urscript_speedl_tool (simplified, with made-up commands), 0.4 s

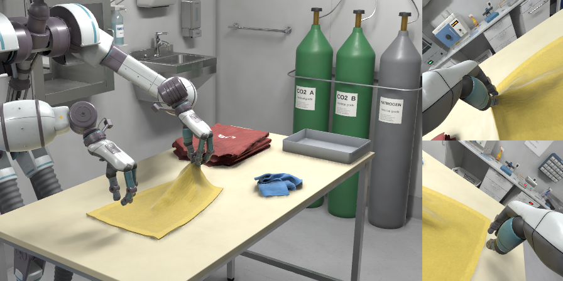R -257 662 1619, 2 100 -2, 82 -3 -58, 19, tips 21 38 154, 31 76 157, 6 79 155. L -45 661 1934, 1 100 0, -83 1 56, 0, tips 21 -44 154, 30 -64 155, 6 -62 154. Base. Camera 764, 0 29 96, 100 0 0

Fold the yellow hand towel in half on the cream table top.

right: speedl(in_tool([0.013, -0.004, 0.019, 0.00, 0.00, 0.00]), a=5)
right: rq_move(132)
right: set_thumb([-0.001, -0.016, 0.000])
right: set_index([-0.003, 0.016, -0.003])
right: set_middle([0.000, 0.016, -0.003])
left: speedl(in_tool([0.000, 0.000, 0.000, 0.00, 0.00, 0.00]), a=5)
left: rq_move(255)
left: set_thumb([0.000, 0.000, 0.000])
left: set_index([0.000, 0.000, 0.000])
left: set_middle([0.000, 0.000, 0.000])
set_base([0.000, 0.000, 0.000])
